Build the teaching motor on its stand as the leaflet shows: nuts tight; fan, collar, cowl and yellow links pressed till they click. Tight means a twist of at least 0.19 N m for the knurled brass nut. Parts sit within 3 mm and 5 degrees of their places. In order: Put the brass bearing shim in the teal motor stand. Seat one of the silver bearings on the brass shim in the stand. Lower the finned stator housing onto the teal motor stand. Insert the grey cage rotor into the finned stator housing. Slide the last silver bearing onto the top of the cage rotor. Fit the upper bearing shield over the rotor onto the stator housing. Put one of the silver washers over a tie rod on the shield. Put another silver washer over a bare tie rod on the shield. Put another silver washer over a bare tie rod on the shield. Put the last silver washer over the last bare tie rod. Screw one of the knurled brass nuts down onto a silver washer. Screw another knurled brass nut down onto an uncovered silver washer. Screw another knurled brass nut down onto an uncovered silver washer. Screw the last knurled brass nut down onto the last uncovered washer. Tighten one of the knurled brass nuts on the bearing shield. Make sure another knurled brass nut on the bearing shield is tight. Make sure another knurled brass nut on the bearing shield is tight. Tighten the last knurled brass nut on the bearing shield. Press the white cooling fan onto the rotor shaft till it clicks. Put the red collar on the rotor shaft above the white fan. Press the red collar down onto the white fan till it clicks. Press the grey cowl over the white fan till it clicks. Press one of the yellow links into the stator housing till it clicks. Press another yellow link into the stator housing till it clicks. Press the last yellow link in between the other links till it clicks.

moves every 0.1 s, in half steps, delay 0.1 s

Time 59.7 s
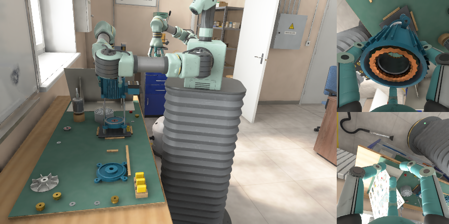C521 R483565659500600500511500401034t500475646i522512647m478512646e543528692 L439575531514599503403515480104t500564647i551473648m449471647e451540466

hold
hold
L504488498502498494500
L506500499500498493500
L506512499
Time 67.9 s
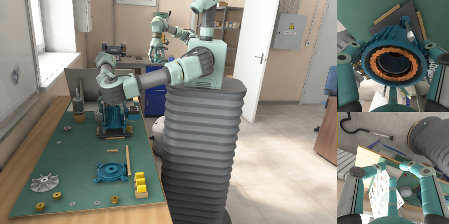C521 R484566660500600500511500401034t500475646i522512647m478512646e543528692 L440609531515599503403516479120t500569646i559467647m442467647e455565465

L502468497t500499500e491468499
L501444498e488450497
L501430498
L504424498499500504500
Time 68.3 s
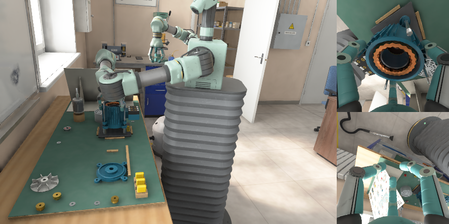C521 R484566659500600500511500401034t500475646i522512647m478512646e543528692 L440604531515599503403516479120t500568646i559467647m442466647e454562465

L504424498499500509500
L504430498498500518500
L504438498495500525500
L506456499496500524500
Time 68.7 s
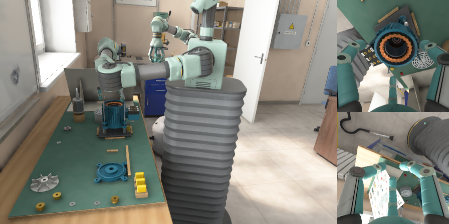C521 R484566660500600500511500401034t500475646i522512647m478512646e543528692 L440592531509600502403509479120t500568646i559467647m442466647e452552465

L506476499497500515500
hold
hold
hold
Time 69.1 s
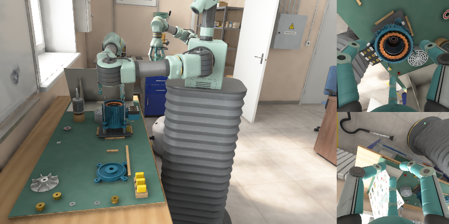C521 R484566660500600500511500401034t500475646i522512647m478512646e543528692 L440588531500600500402500479120t500568646i559467647m442466647e451548465

hold
L501498498
L499498497
hold
hold
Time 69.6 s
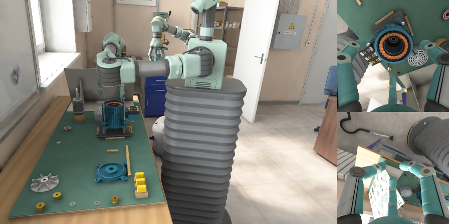C521 R484566660500600500511500401034t500475646i522512647m478512646e543528692 L439588531500600500402500479120t500568646i559467647m442466647e451548465

hold
hold
B500500504
B500501513
B499501525
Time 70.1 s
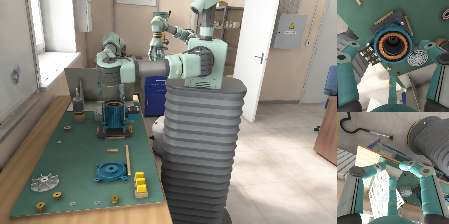C521 R484566659500600500512500401034t500475646i522512647m478512646e542528692 L439588531500600500402500478120t500568646i559467647m442466647e452548464

B499502536
B498502546
B498503556
B498503565
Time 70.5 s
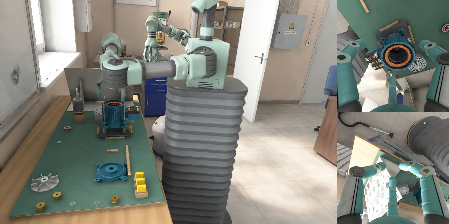C521 R474566652500600500521500402034t500475646i522512647m478512646e529528690 L441588520500600500405500469120t500568646i559467647m442466647e460548454

B498503572
B498503578
B497503582
B497504585
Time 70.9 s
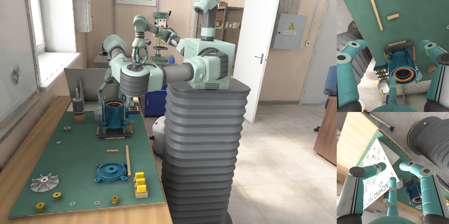C521 R456566633500600500540500408034t500475646i522512647m478512646e502528681 L450588497500600500413500451120t500568646i559467647m442466647e481548437

B497504586
B498504585
B498503582
B498504578
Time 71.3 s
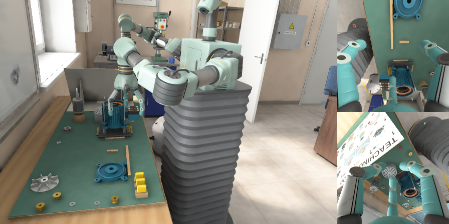C521 R439566605500600500560500420034t500475646i522512647m478512646e473528663 L466588472500600500427500432120t500568646i559467647m442466647e510548421

B497503573
B498503566
B498502557
B499503548
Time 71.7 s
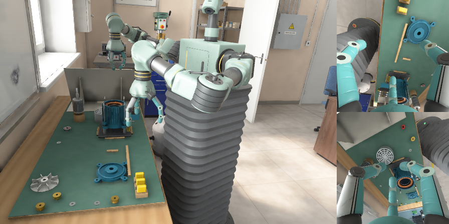C521 R430566578500600500576500434034t500475646i522512647m478512646e452528642 L484588454500600500442500418120t500568646i559467647m442466647e538548413

B499502537
B499501526
B499500514
hold
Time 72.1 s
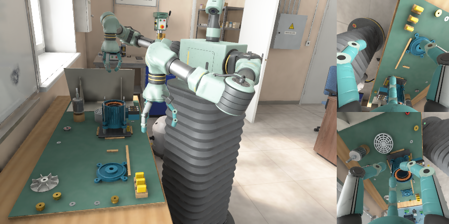C521 R428566563500600500583500444034t500475646i522512647m478512646e441528629 L496588445500600500452500412120t500568646i559467647m442466647e555548411

hold
hold
hold
hold
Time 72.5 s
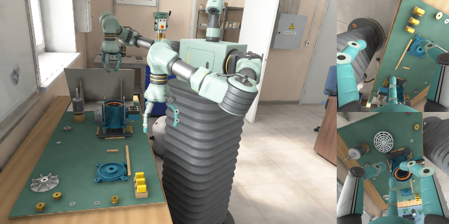C521 R428566563500600500583500444034t500475646i522512647m478512646e441528629 L496588446500600500453500412120t500568646i559467647m442466647e555548411

hold
hold
hold
R483506500500508500500 L526490491e524482490
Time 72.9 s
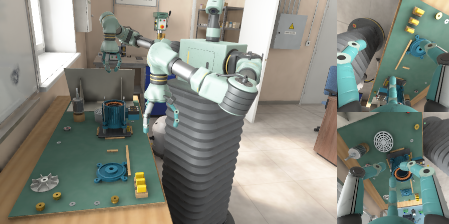C521 R428566563500600500583500444034t500475646i522512647m478512646e441528628 L496588445500600500453500412120t500568646i559467647m442466647e555548411

R461518498500514500500 L551482479
R433532496500520500500 L583472459
R414538495499520502500 L604468449
R400544495501522503500 L617462444
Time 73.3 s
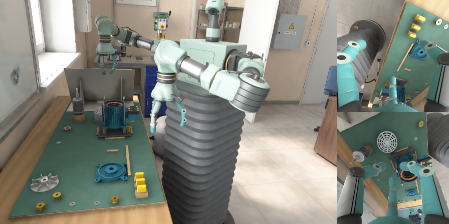C521 R418570562501600500577499436034t500475646i522512647m478512646e440529627 L507585440500600500453500412120t500568646i559467647m442466647e567544407

R392548495501522503500 L624460441
R388552494502522501500 L624458441
R387552496499520502500 L626460442
R392550495499520502500 L626460442
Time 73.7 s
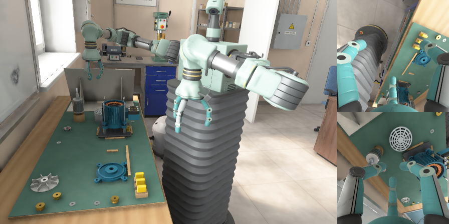C521 R399579561501600500568500427034t500475646i522512647m478512646e436529621 L527578430499600500453500412120t500568646i559467647m442466647e590539404

R403544497499520502500 L626460442
R423534496501522503500 L627460441
R442524497501520503500 L626460442
R468512498501514503500 L620462443
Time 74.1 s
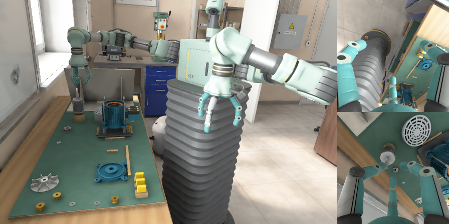C521 R384587561501600500559500419034t500475646i522512647m478512646e432530613 L548572420500600500453500412120t500568646i559467647m442466647e615534408

R486504500499508502500 L612464448
L591470458
L572476469
L541486482
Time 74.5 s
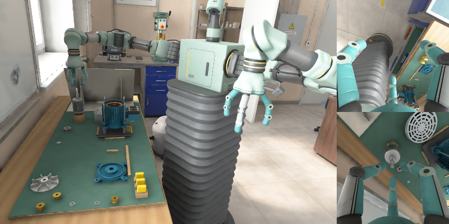C521 R382587561500600500556500417034t500475646i522512647m478512646e431531611 L564567412499600501453500412120t500568646i559467647m442466647e628533414

hold
hold
hold
hold
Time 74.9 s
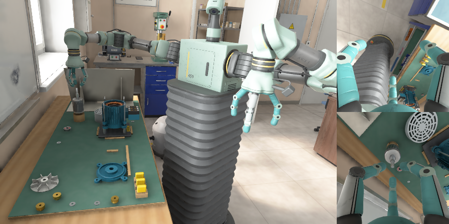C521 R382587561500600500556500417034t500475646i522512647m478512646e431531611 L567566410500600501453500412120t500568646i559467647m442466647e632533416

hold
hold
L503496502
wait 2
L501498503
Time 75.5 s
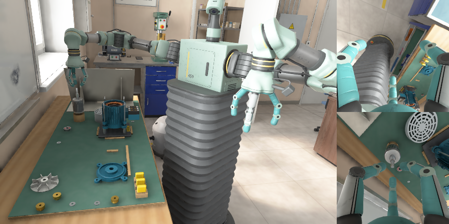C521 R382587561500600500556500417034t500475646i522512647m478512646e431531611 L567566410500600500453500412120t500568646i559467647m442466647e632533416

hold
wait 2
R502516501
R502536501
R502558501e496516495
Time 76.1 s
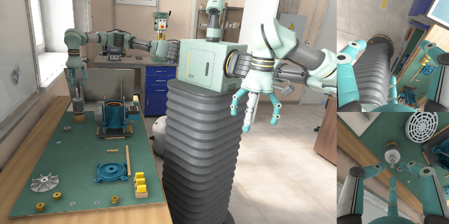C521 R382589561500600500556500417034t500475646i522512647m478512646e431531611 L567566411500600500453500412120t500568646i559467647m442466647e632533416

R502564501
R502560501
R503550502
R503530502
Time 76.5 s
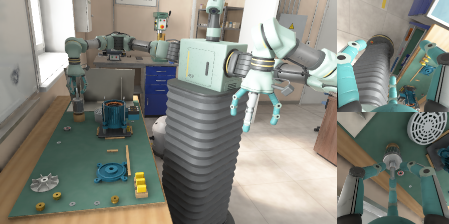C521 R382600561500600500556500417034t500475646i522512647m478512646e431535611 L567566411500600500453500412120t500568646i559467647m442466647e632533416

hold
R502500501
Rt500504500i496498500m503498500
Rt500505500m504498500
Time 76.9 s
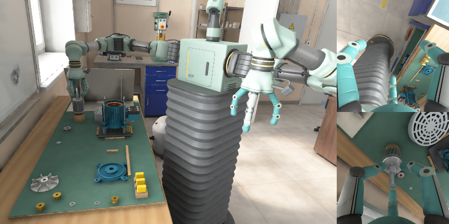C521 R382602561500600500556500417034t500475646i522512647m478512646e431536611 L567566411500600500453500412120t500568646i559467647m442466647e632533416

Rt500505500i496498500m504498500
Rt500505500i496498500m504498500
Rt500505500i496498500m504498500
Rt500505500i496498500m504498500
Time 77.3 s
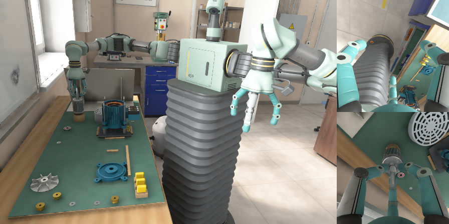C521 R382602561500600500556500417023t500482647i517510647m483510647e431536611 L567566411500600500453500412120t500568646i559467647m442466647e632533416

Rt500505500i495498500m504498500
Rt500505500i496498500m504497500
Rt500499500i495497500m504497500
Ri495497500m505497500
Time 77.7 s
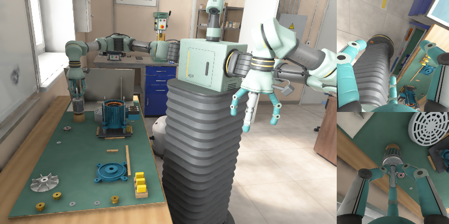C521 R382602561500600500556500417013t500486647i512507647m487507647e431536611 L567566411500600500453500412120t500568646i559467647m442466647e632533416

Rt500508497i493496496m508496496
Rt500521489i478487484m522488484
Rt500531480i466481469m534481469
Rt500532477i464479464m536479464
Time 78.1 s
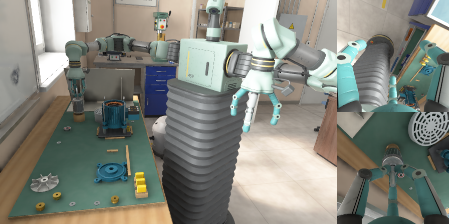C521 R382602561500600500556500417009t500487646i510506646m490506646e431536611 L567566411500600500453500412120t500568646i559467647m442466647e632533416

Rm535479466
Ri465479465
Ri465479466
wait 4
R503494499
hold
hold
R503474499
R503452499
R503426499
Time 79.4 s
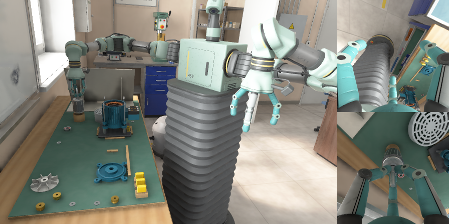C521 R382602561501600500556500417008t500488646i510506646m490506646e431536611 L567566411500600500453500412120t500568646i559467647m442466647e632533416

R505406496
R516380487
R527368470
R544372443
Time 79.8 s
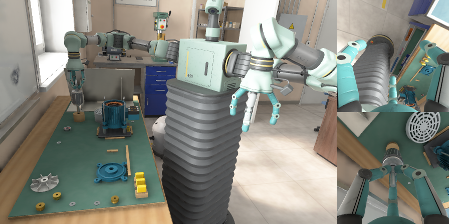C521 R383585559500600500556500417008t500488646i510506646m490506646e431529611 L567565411500600500453500412120t500568646i559467647m442466647e632533416

R558392421
R573414402
R584430397
R598438405
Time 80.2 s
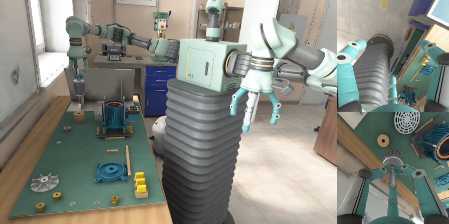C521 R393571544500600500556500417008t500488646i510506646m490506646e430522604 L567566411500600500453500412120t500568646i559467647m442466647e632533416

R608440418e496466459
R622440440e500468471
R631440460e502472482
R638444482e504478493
